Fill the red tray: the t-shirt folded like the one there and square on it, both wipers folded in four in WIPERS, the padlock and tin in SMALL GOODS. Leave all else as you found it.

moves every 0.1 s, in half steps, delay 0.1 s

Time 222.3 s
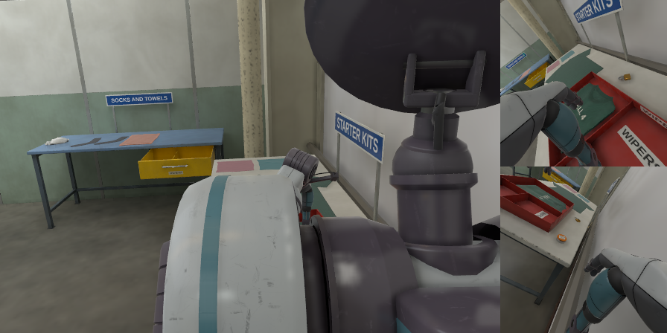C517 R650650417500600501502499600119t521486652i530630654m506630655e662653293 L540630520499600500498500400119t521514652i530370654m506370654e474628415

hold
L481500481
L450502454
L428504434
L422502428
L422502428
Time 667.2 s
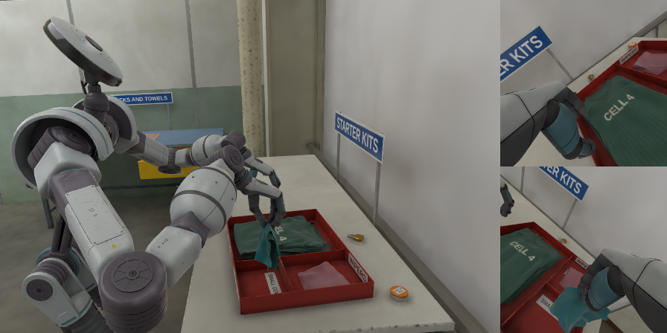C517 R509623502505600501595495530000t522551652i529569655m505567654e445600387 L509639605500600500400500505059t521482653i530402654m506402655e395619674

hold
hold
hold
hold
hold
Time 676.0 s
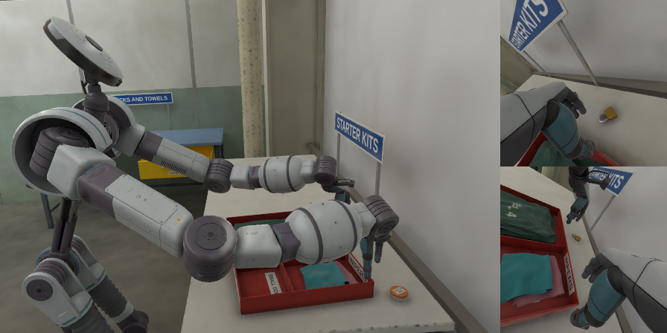C517 R588655489500600501544499590076t521510653i530606655m506606654e475600425 L585656577500600500447500415061t521483653i530401654m506401655e464615597

R500498498500500500500 L500500500500500500500
hold
hold
hold
hold
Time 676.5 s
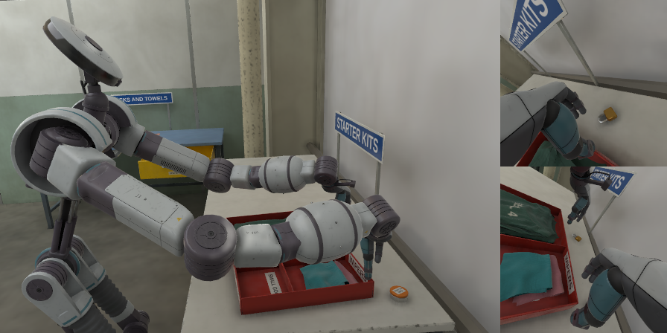C517 R588655489500600501543499590076t521510653i530606655m506606654e475600425 L585656577500600500448500415061t521483653i530401654m506401655e464615596

B504500500
B517500500
B532500500
B542500500
B542500500
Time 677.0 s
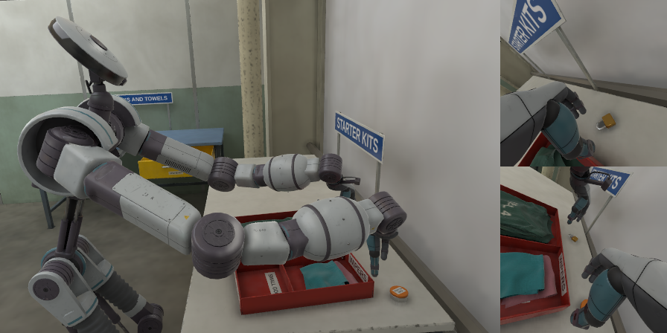C517 R596653489501600501543499590076t521510653i530606655m506606654e481600426 L593654577501600500448500415061t521483653i530401654m506401655e470615597

B531500500
B514500500
hold
hold
hold
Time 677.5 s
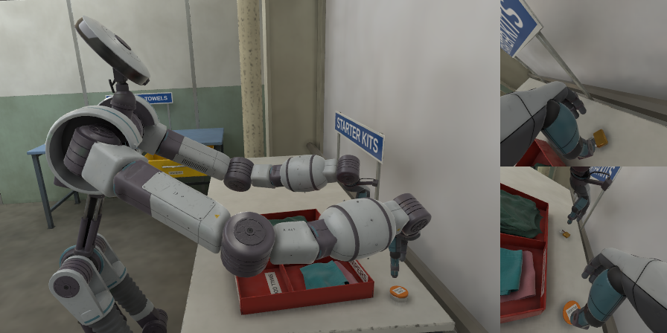C517 R607655491500600501543499590076t521510653i530606655m506606654e495600428 L605655579500600500448500415061t521483653i530401654m506401655e484614599

hold
hold
hold
hold
hold
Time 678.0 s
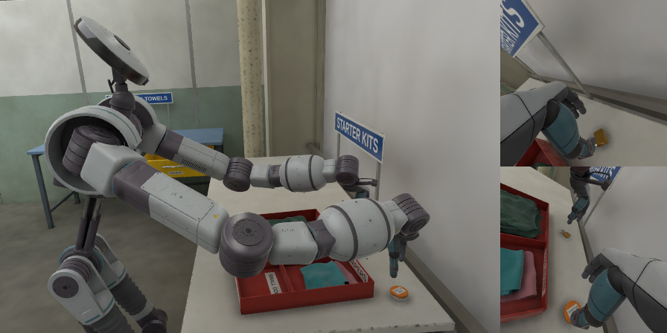C517 R608656491500600501543499590076t521510653i530606655m506606654e494600428 L605656579500600500448500415061t521483653i530401654m506401655e483615599

hold
Lt500499500m500501500
R504508497 L504508499t501498500i500501500
R505510491 L502512496t501494500i500503500m500502500
R506516485 L501520494500502500500t500499500i500501500m500501500
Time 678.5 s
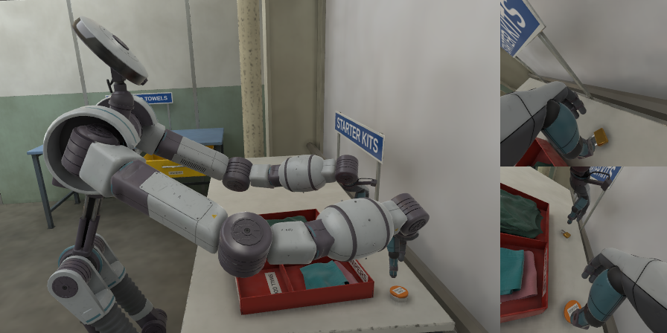C517 R608656490500600501543499590076t521510653i530606655m506606654e494600428 L605657579500600500448500415060t521482653i530401654m506401655e483615599

R506520483 L503528494i500501500m500501500
R506528483 L504532497500502500500
R508530487 L504532497500504500500
R505532489 L502532498
R503530492 L500532498
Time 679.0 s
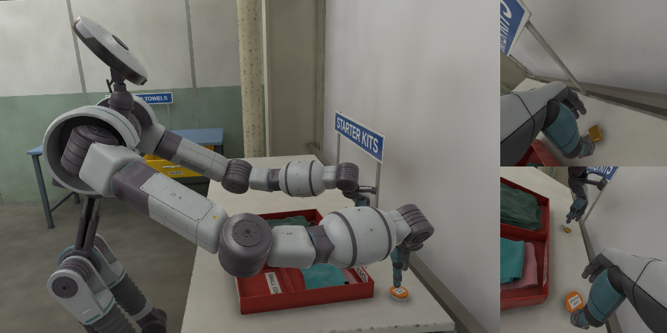C517 R609662486500600501543499590076t521510653i530606655m506606654e494602430 L605664577499600500445500416058t521481653i530403654m506402655e483616596

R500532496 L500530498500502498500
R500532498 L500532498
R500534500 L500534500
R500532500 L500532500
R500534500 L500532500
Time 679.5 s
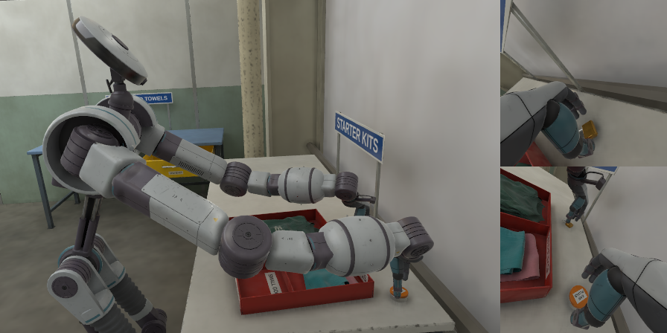C517 R610671485500600501543499590076t521510653i530606655m506606654e494605432 L605673577500600500445500417058t521481653i530403654m506403655e481619595

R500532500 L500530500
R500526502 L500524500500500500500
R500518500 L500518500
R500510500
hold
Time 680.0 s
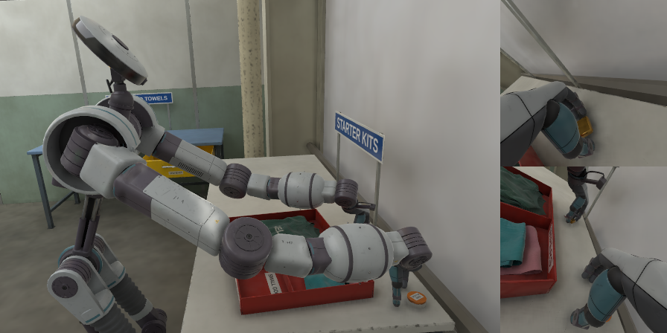C517 R610677485500600501543499590076t521510653i530606655m506606654e494607435 L605679577500600500445500417058t521481653i530403654m506403655e481620593

hold
hold
R500498496t500499500i500501500m500501500
R503496490
R508496485
R510496483i500501500
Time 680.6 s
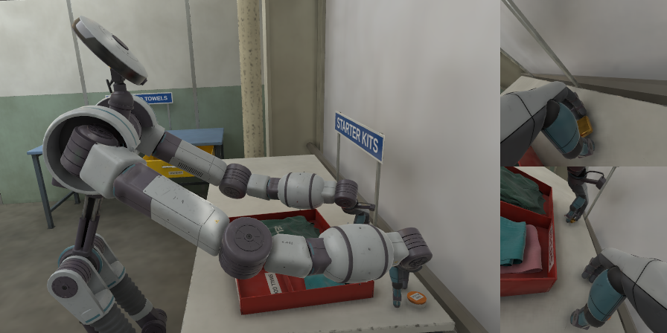C517 R610677485500600501543499590077t521509653i530606655m506607654e494607435 L605679577500600500445500417058t521481653i530403654m506403655e481620593

R516498488
R519500490
R521502493
R521500491
R521502491
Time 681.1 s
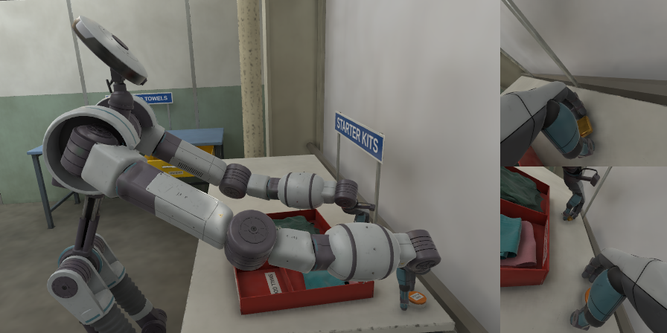C517 R614677481500600501543499590078t521509653i530607655m506607654e498604441 L605679577500600500445500417058t521481653i530403654m506403655e481620593

R521502491500500500500
R517502494
R511502495
hold
hold
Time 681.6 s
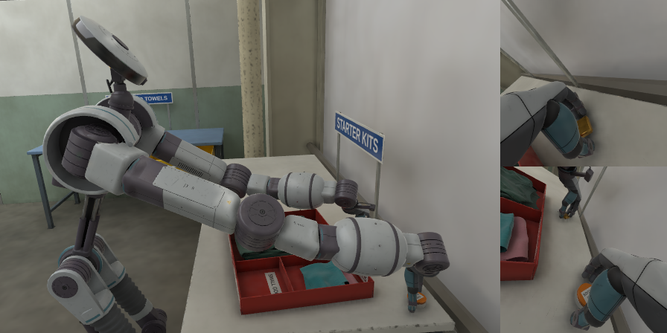C517 R619677479500600501543499590078t521509653i530607655m506607654e503598451 L605679577500600500445500417058t521481653i530403654m506403655e481620593

hold
R502500500 L502502498
Rt500501500i500498500m500498500 Lt500499500i500501500m500502500
Rt500505500i500495500m500495500 Lt500496500i500505500m500505500
Ri500495500 Lm500505500
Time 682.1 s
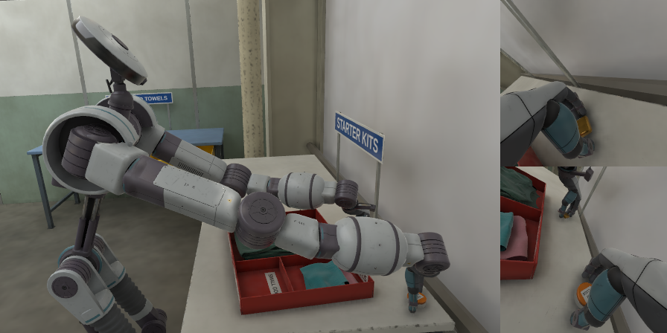C517 R619677479500600501543499590078t521509653i530607655m506607654e503597452 L606680577500600500445500417057t521481653i530403654m506403655e481620592

Ri500495500m500495500 Lt500496500i500505500m500505500
Rt500504500i500495500m500495500 Lt500497500i500505500m500505500
Rt500504500i500495500m500495500 Lt500497500m500505500
Ri500495500m500495500 Lt500497500i500504500m500505500
Rt500504500i500495500m500495500 Lt500496500i500504500m500505500
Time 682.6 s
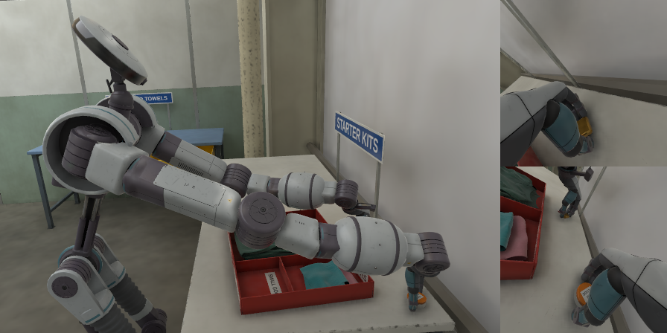C517 R619677479500600501543499590065t521515653i530600655m506600655e503597452 L606679577500600500445500417046t521476653i530410654m506410655e481620592

Rt500504500i500495500m500495500 Li500504500m500506500
Rt500504500i500495500m500495500 Lt500496500i500504500m500506500
Rt500504500i500495500m500495500 Lt500501500i500505500m500500499
Rt500504500i500495500m500495500 Lt500498500i500501500m500502499
Rt500505500i500495500m500499500 Lt500492499i500503499m500503499
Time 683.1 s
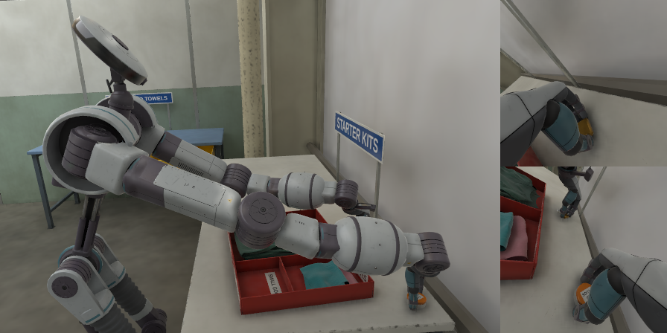C517 R619677479500600501543499590051t521520653i530591655m506592655e503597452 L606680577500600500445500417037t522473653i530415655m506416655e481620592

Rt500499500i500495500 Lt501486498i500505499m500505499
Rt500499500i500495500 Lt501485497i500507498m500505499
Rt500504499i500499499m500498499 Lt501485497i500509498m500507498
Rt501511498i500497499m500496499
Rt501517498i500494499m500495499
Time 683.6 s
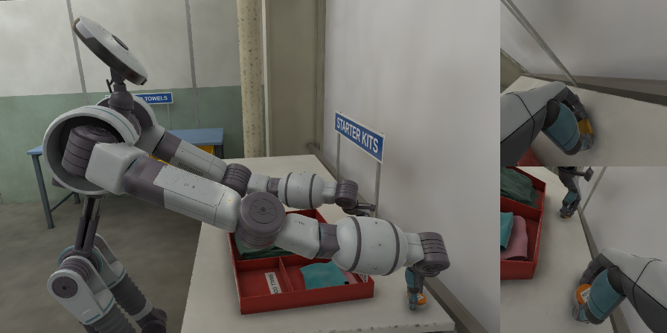C517 R619677479500600501543499590048t521520654i530586655m506591655e503597452 L606680577500600500445500417035t522471653i530416654m505416655e481620592

Rt501516498i500492499
Rm500493498
Rt500514498i499492498
hold
hold
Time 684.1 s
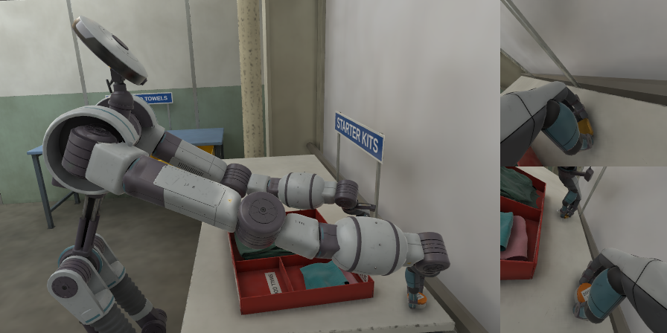C517 R619677479500600501543499590043t522524653i530585655m505591654e503597452 L606680577500600500445500417035t522472653i530416654m505417655e481620592

R498494500 L500494500
R498486500 L500486500
R498476498 L500476500
R498470500 L500468498e505488511
R496468500 L500466500
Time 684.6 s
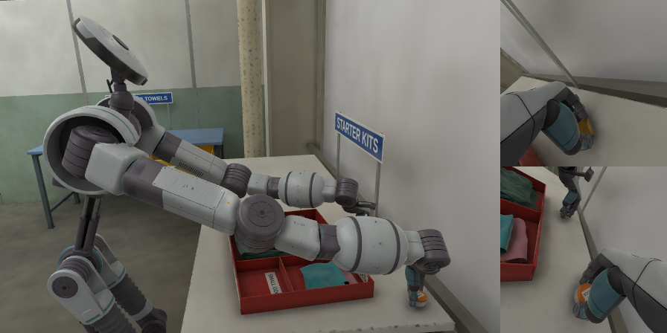C517 R619675479500600501543499590043t522524653i530584654m505591654e502598448 L606677577500600500445500417035t522472653i530416654m505417655e481620593

R496470501 L500468500
R496478500 L498476500
R496484498e497494479 L500482500
R498490500
Rt499513497i500494499m501491498
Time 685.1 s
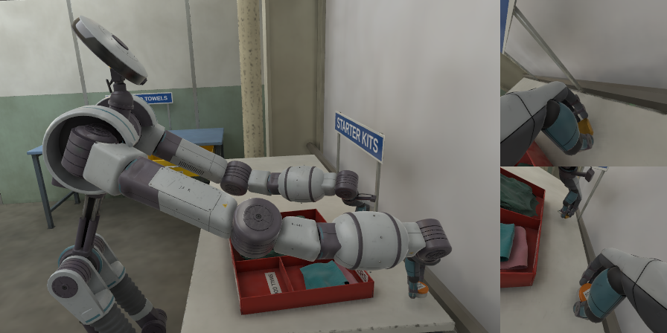C517 R618668479500600501543499590040t522527653i529582654m505590654e501598442 L606670577500600500445500417035t522472653i530416654m505417655e482618595

L498500500
hold
R500500500
R496504501
R491512505
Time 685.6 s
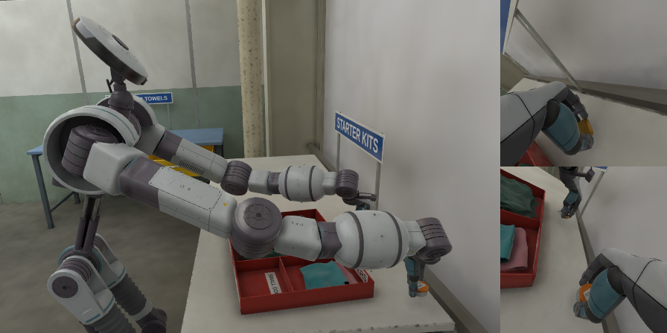C517 R618667479500600501543499590039t522526653i530582654m505590654e501597442 L606670577500600500445500417035t522472653i530416654m505417655e482618595

R487520508
R485526510 Lt499485497
R487530508
R491532505
R496528503
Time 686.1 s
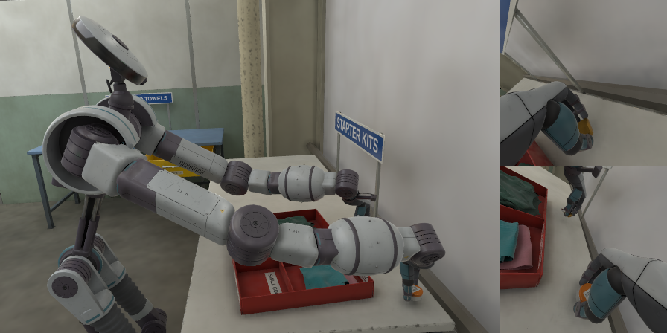C517 R615673481500600501543499590039t522526653i530582654m505590654e498602440 L606670577500600500445500417035t521472653i530416654m505417655e482618595

R500520502
R500510500
Rt499510498i500496499m501493498
Rt500503500i500499500m500498500
Rt500499500i500501500m500501500
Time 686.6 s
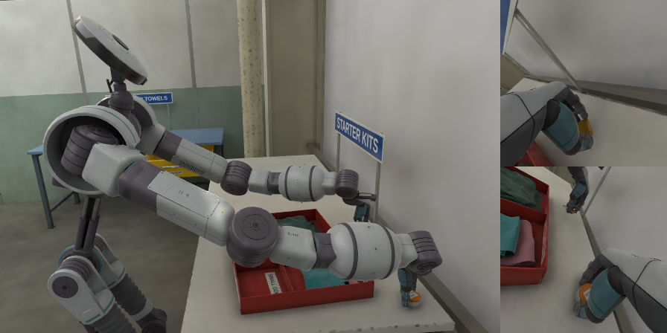C517 R615678481500600501543499590039t522526653i530582654m506590654e498603442 L606670577500600500445500417035t521472653i530416654m505416655e482618595

hold
Ri500501500m500501500
Rt500499500i500501500m500501500
Rt500497500i500504500m500503500
Rt500493500i500510500m500507500
Rt500491500i500515501m500509500
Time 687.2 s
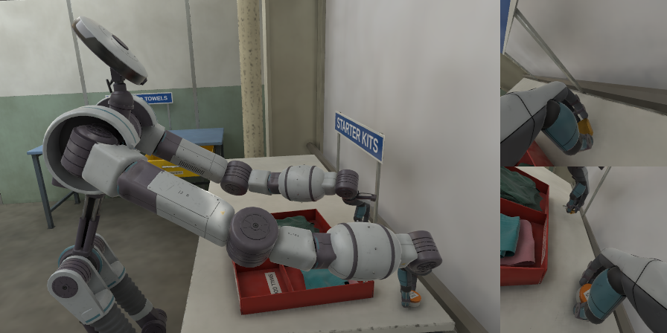C517 R614678481500600501543499590045t521524653i530584654m505593655e498603441 L606670577500600500445500417035t521472653i530416654m505416655e482618595

Rt500492500i500514501m500508500 Lt501485497i499509498
Rt500496500i500509500m500503500
hold
hold
hold
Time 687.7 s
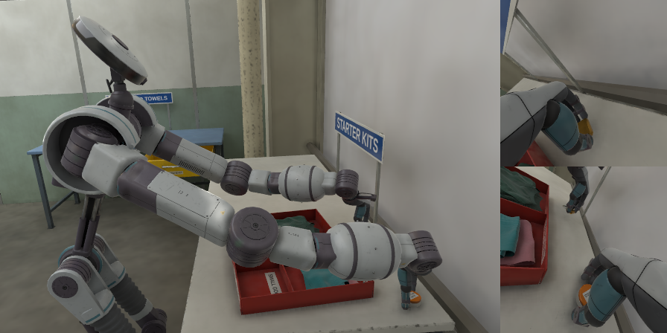C517 R614678481500600501543499590066t521515653i530600655m505602655e498603441 L606670577500600500445500417035t521472653i529416654m505417655e482618595

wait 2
R505500495
R509500491
R513498490
R511498491
R507500495
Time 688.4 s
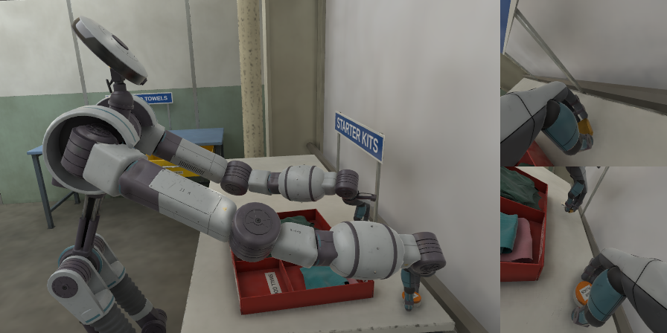C517 R617677479500600501543499590066t521515653i530601654m505601655e500601444 L606670577500600500445500417035t521472653i529416654m505417655e482618595

hold
hold
Rt500504500i500498500m500498500
Rt500507500i500495500m500495500
Rm500495500
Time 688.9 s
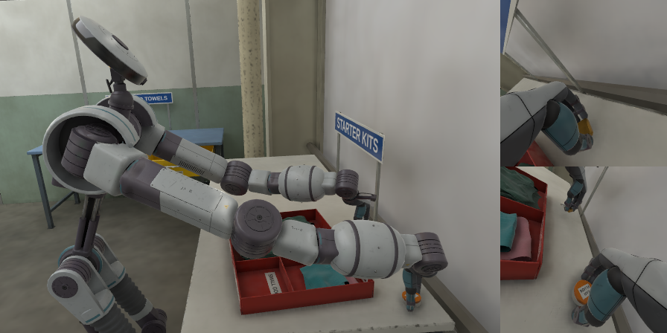C517 R617677479500600501543499590064t521516653i530600654m505600655e501600446 L606670577500600500445500417035t521472653i529416654m505417655e482618595

Rt500505500i500495500m500495500
Rt500503500i500495500m500495500
Rt500503500i500495500m500495500
Rt500503500i500496500m500495500
Rt500503500i500496500m500495500
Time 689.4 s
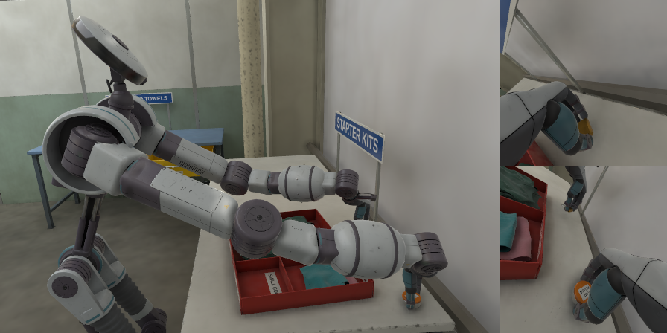C517 R617677479500600501543499590050t521523653i530593654m505592655e501600446 L606670577500600500445500417035t521472653i529416654m505417655e482618595

Rt500499500i500501500m500499500
Rt500503500i500499500
Rt500507499i500497499m500499499
Rt501510499i500494499m500497499
hold
Rt500509499i500494500m501496499
hold
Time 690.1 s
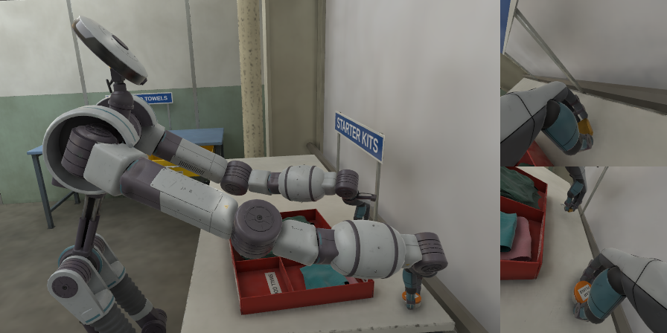C517 R617677479500600501543499590047t522524653i530591654m505591655e501600446 L606670577500600500445500417035t521472653i529416654m505417655e482618595

Ri500494499
Rm500496499
R500496500 L500498500
R498484502 L496490500
R496470503 L492478499500502500500
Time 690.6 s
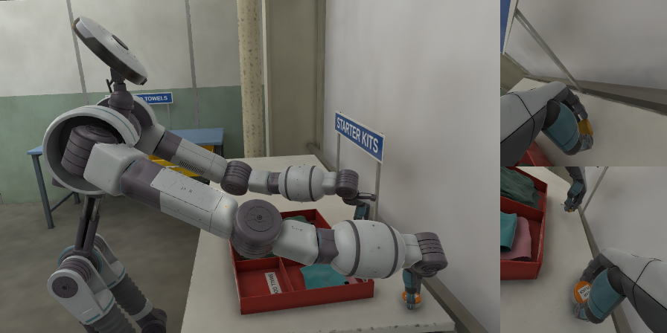C517 R617677479500600501543499590047t521524653i530590654m506590654e501600446 L606670577500600500445500417035t521472653i529416654m505417655e482618595

R487454506 L486464498500506500500
R480442514 L480458496500508500500
R471444523500502500500 L474456495500508500500
R464450532500504500500e473504438 L471462492500510502500
R456460533e471504440 L463472493500514502500
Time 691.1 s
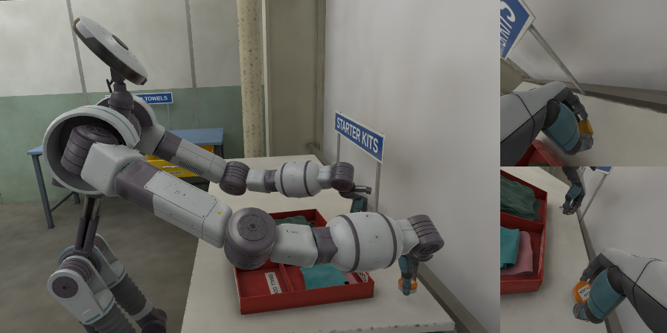C517 R613665482500600500544499590047t521524653i530590654m506590654e496601434 L602661576501600500441500420035t521472653i529416654m505417655e480620600

R451464534502502500500t501510498e472506446 L457480491500518502500
R446476532502504500500e468510450 L452484494500518502500
R444482525502504500500 L455488492500518500500
R464490514 L472492495
R485500504 L490498497500504502500
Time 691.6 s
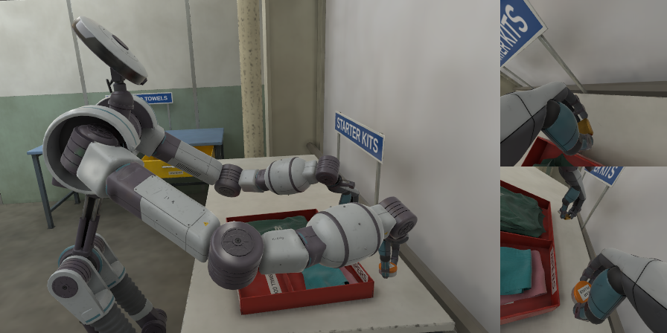C517 R600657490501600500547499588046t521524653i530591654m506590654e488603419 L591655574501600500429501429035t521472653i529416654m505417655e473626610

hold
hold
hold
L498498502m501506499
R498496500 L496496501
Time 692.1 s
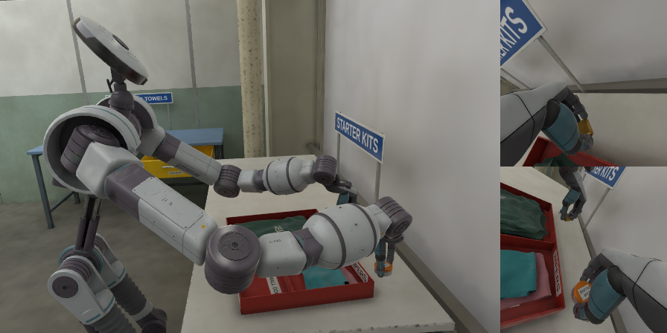C517 R598658491500600501547499588046t521524653i530591654m506590654e487604418 L590655574500600500428500431035t521472653i529416654m505417655e472626611

R500496500 L498498502
R500498500
hold
L500498500
hold
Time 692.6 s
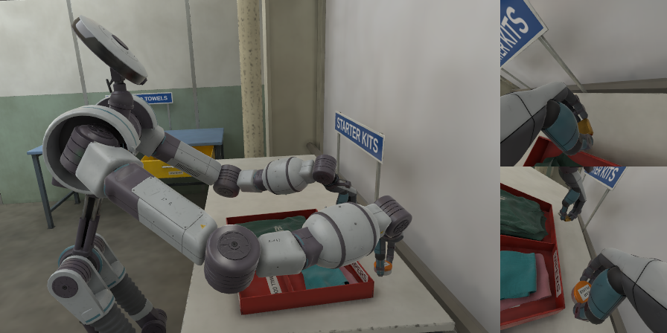C517 R598657491500600501547499588046t521524653i530591654m506590654e487603418 L589655574500600500428500431035t521472653i529416654m506416656e472626611

R485498504 L488496499500504500500
R458496511500502500500 L468494494500510500500e482510528
R438496514500504500500 L455492492500514500500
R430492513500504500500 L450488494500514500500
R432492514500504500500 L449490492500514500500
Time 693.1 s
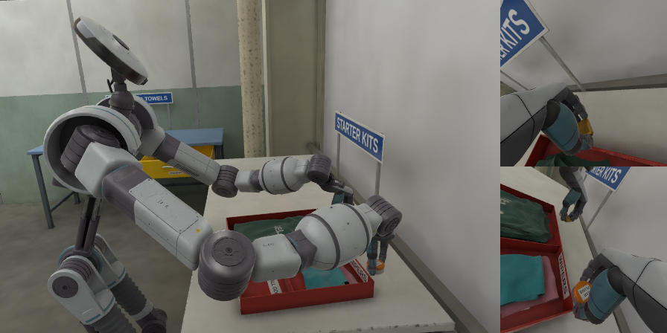C517 R593657492500600501548499588046t521524653i530591654m506590654e483605413 L585655573500600500425500434035t521472653i529416654m506416656e469628616

R432498514 L451494492500514502500
R432500512502502502500e467498458 L453496492500516502500
R432498510502504502500 L452496494500514502500
R432496510500504500500 L451496492500514502500e472510531
R430496509500502500500 L449496490500514500500e472508531
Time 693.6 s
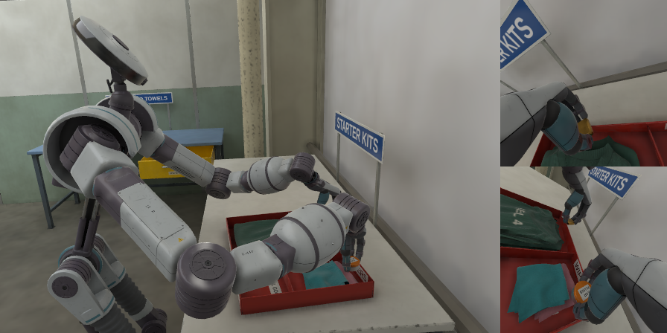C517 R572656496501600501551499586046t521524653i530591654m506590654e474605401 L571652571500600500416500446035t521472653i529416654m506416656e461633624

R433496508500502500500 L451496492500516500500
R431500507500504502500 L451500492500516502500
R433500508 L453498492498516502500
R433498506502502502500t502509499 L453496492500516502500
R431498504502504500500 L451500492500516502500
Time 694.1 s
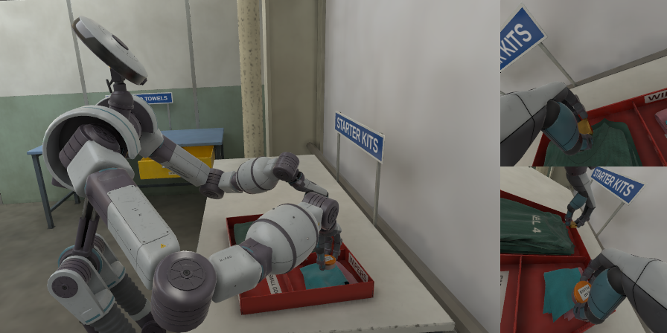C517 R556655498501600500553499585046t522524653i530591654m506590654e465604392 L559652569500600500410501457035t521472653i529416654m506416656e453636631

R431500504 L451500492500518502500
R431500502500502502500 L451500492500518500500e472502533
R430502497500504502500 L451498490500518500500
R431502491 L453500492500518502500
R431504489500504500500 L453500492500518502500
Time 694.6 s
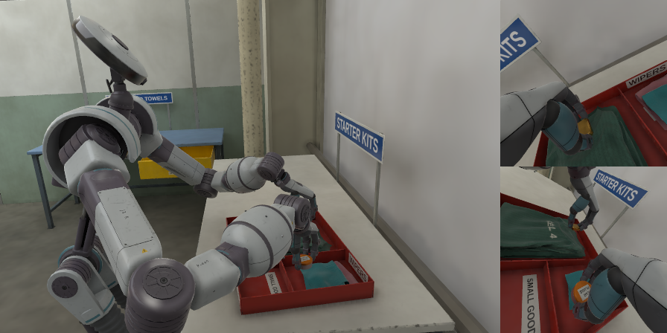C517 R535655499501600501556499583047t523524653i530591654m506590654e455603384 L545652566501600501404501474035t521472653i529416654m506416656e445637639

R433506486e462478467 L451498492500518502500
R434508484500504502500e462474467 L451498490498518500500
R434510482500504502500 L451500492498518500500
R434512482500504500500 L451500492500518502500
R440520482t499510499 L451498492500518502500
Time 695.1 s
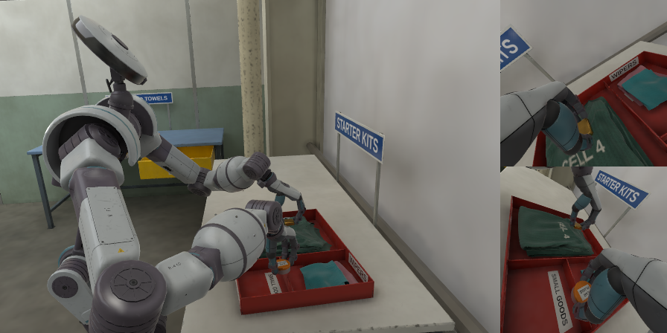C517 R517657495501600501559499581046t523524653i530591654m506590654e444598375 L532652564501600500400501490035t521472653i529416654m506416656e437638646

R447534485500502502500 L451500490500518502500
R461550489500502502500 L453500490500518500500e478492528
R478560495 L453500490500518500500
R492560499 L457500493500516502500
R498548500 L467500494500512502500
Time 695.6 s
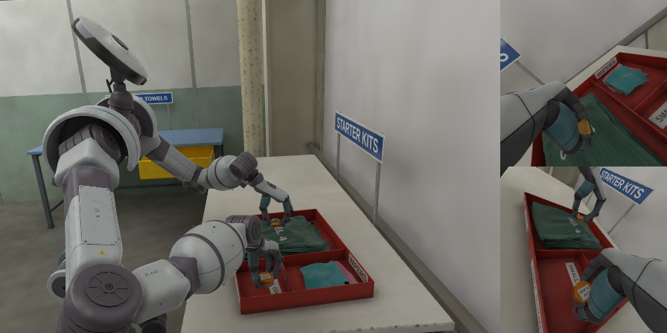C517 R505667492501600501561499579046t522524653i530591654m506590654e436597371 L519652561501600500400501507035t521472653i529416654m506416656e430637653

R500530500 L480498498500508502500t502485497i500508498m500507498
hold
R500502500
L500500498
hold
